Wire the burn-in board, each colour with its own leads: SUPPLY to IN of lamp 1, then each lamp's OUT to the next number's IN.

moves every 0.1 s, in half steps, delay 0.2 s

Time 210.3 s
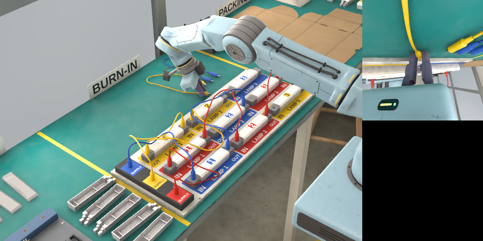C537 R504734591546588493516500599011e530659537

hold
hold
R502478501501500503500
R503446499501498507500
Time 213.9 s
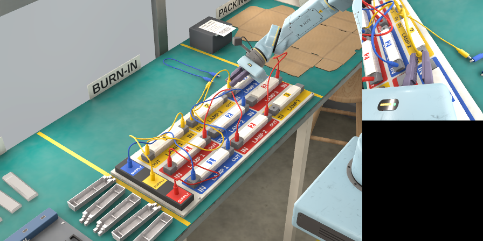C537 R522719580423547456450500587010e611639571

hold
hold
hold
hold
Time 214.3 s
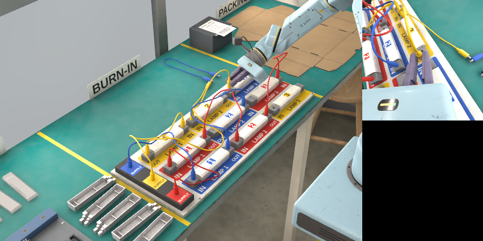C537 R523719580423547456450500587010e611639571

hold
R489504492
R476510485498500499500
R474510484496500498500
R480510487
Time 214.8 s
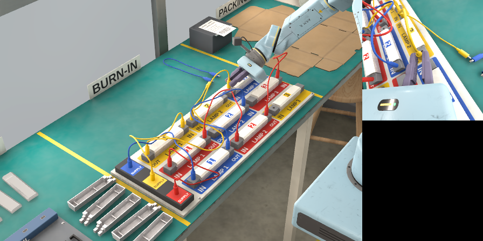C537 R522719579423547456450500587010e611640571

R489508492
R495508497
R498508499
R500508500
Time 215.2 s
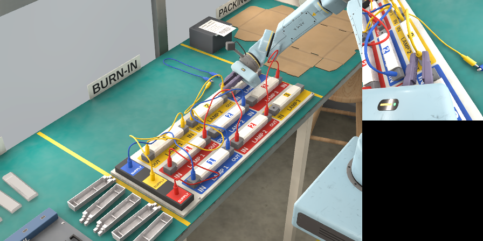C537 R517722576424547455450502587010e607641572

R500510500
R501516498
R501522498
R501526498
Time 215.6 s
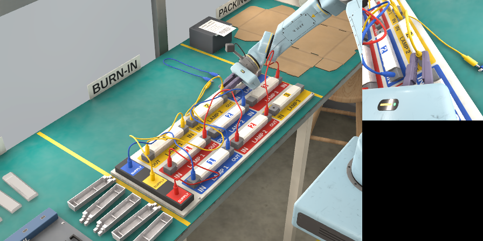C537 R517723576423546456450501587010e607643572

R501524498
R501518498
R501518498499498497500
hold
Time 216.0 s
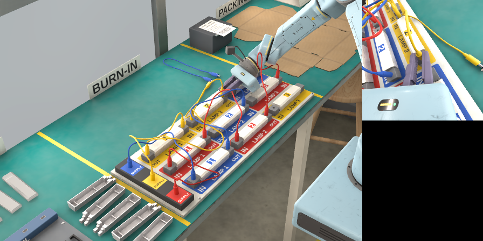C537 R517725576423546456450501587010e607645573

hold
hold
R501510498
R501502498499500497510
R501500498
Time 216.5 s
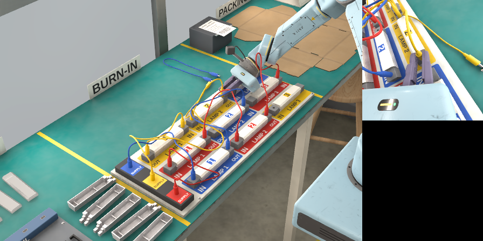C537 R517725576423546455450501587010e607645573

hold
R501500498500498500500
hold
hold
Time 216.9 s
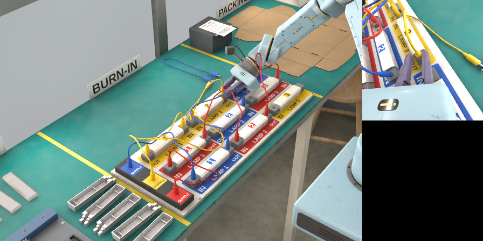C537 R517725576423546455451502587021e607644573

hold
R518478514504498497500
R531454527507496495500
R523432525513492484500
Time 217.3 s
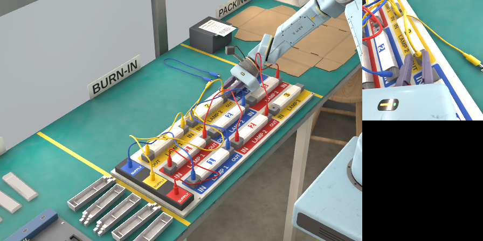C537 R517725577424546455450501586021e607644573

R502422517516488474500
R488418510519486472500
R486420509519486472500e445424446
R484420510520486470500e447434445
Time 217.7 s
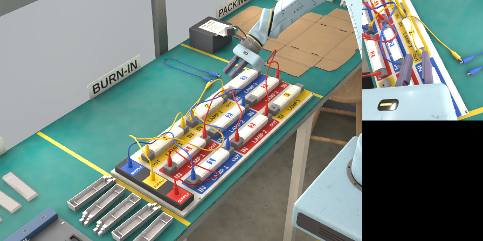C537 R521709582434561456444500583021e603629565

R485422510522486471500
R485422510523484474500
R486426509523484474500
R485448510523486474500
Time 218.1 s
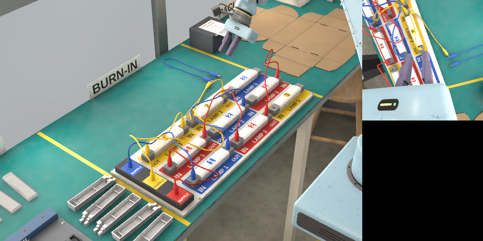C537 R518692584454580462435499576021e591614553

R485470510525486475500
R486488513525486475500
R486502513526486475500
R485524512525486477500
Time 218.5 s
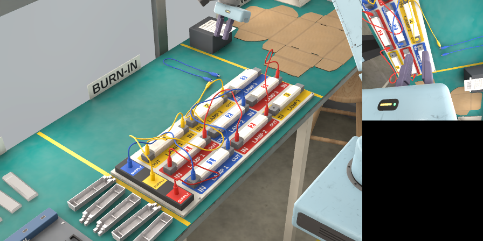C537 R515681586475593474427500568021e581608544

R485540510525486477500
R486560513527486478500
R486574513529486479500
R485582515531486480500
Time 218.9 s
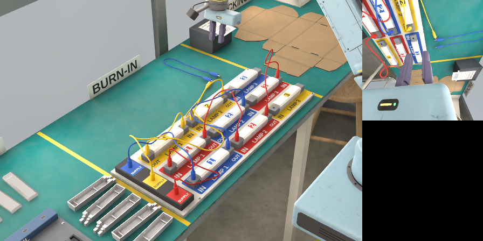C537 R512687589493599491420500560021e571609541

R484582514530486482500e447530493
R486582513530486482500e446536492
R485580515530488482500e439538486
R484582514532486483500e433544481
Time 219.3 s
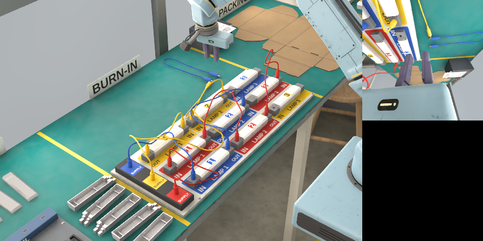C537 R508705593508599513414500551021e559615539

R484578514531486484500e433546476
R487568511527490487500e442544477
R492552507520492492500e456536481
R498530504512496495500
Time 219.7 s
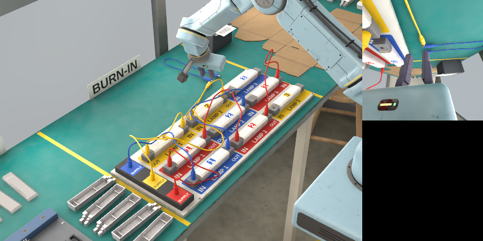C537 R504723596517591539409500541021e543627534

R499510502
hold
hold
hold
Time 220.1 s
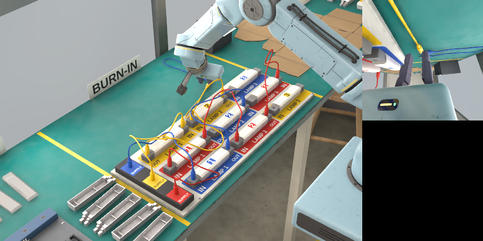C537 R504727597519588544408500540021e539630532

R506510510
R509520521
R511526522
R508522515500498500500
R504516509
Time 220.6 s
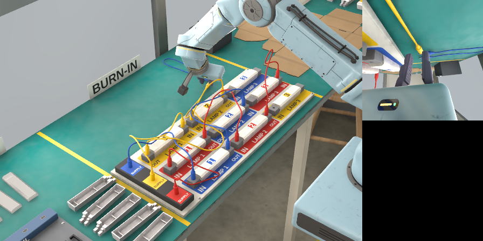C537 R505730599519588544408500540021e539632534

R503512504
R500506500
R500502500
R500502500501500498479
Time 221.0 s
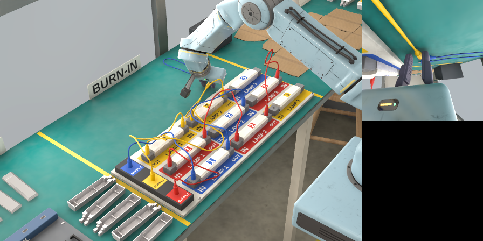C537 R506733601518588544408500539021e539635536

hold
hold
hold
hold
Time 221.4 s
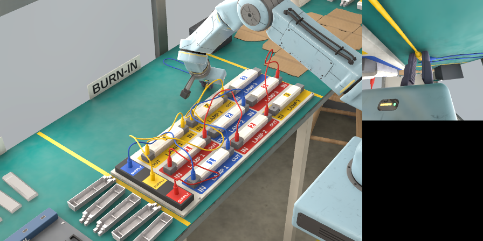C537 R506734601519588544408500539011e538635535

hold
hold
hold
R504468497496500503500
R511434492491502504500
